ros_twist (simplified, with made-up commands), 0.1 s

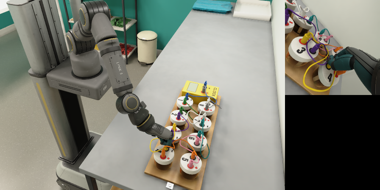R 536 -247 85, 14 0 -99, 99 0 14, 0, tips 29 55 86, 17 35 54, 5 34 54. Base. Camera 659 -736 730, -30 71 -63, 92 38 -1

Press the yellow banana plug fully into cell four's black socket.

twist: {linear: {x: -0.005, y: -0.132, z: 0.045}, angular: {x: 0.00, y: 0.00, z: 0.00}}
gripper: {position: 0.000}
thumb: {thumb_x: 0.000, thumb_y: 0.000, thumb_z: 0.000}
index: {index_x: 0.000, index_y: 0.000, index_z: 0.000}
middle: {middle_x: 0.000, middle_y: 0.000, middle_z: 0.000}
cmd_vel: {linear: {x: 0.000, y: 0.000}, angular: {z: 0.00}}
